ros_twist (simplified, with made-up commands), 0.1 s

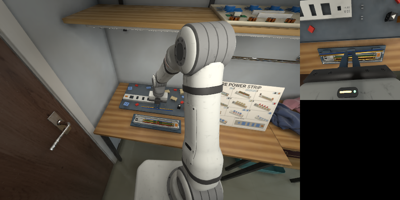R 495 122 118, 0 1 -100, -10 -100 -1, 12. Base. Camera 3 153 726, 67 2 -74, 4 -100 0

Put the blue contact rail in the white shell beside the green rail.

twist: {linear: {x: -0.125, y: -0.029, z: -0.090}, angular: {x: -0.04, y: 0.00, z: -0.05}}
gripper: {position: 0.000}
cmd_vel: {linear: {x: 0.000, y: 0.000}, angular: {z: 0.00}}
